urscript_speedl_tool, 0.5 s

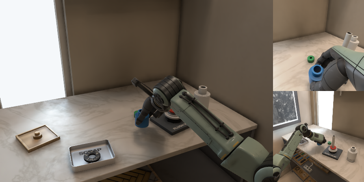R 29 477 817, -46 85 24, 46 0 89, 46, tips 19 23 148, 31 88 150, 9 88 150, -13 50 71. Base. Camera 550, 0 41 91, 100 -1 0

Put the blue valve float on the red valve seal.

speedl(in_tool([0.051, 0.089, -0.199, -0.17, 0.00, 0.29]), a=5)
rq_move(186)
set_thumb([0.000, 0.000, 0.000])
set_index([0.000, 0.000, 0.000])
set_middle([0.000, 0.000, 0.000])
set_ring([0.000, 0.003, -0.007])
set_base([0.000, 0.000, 0.000])
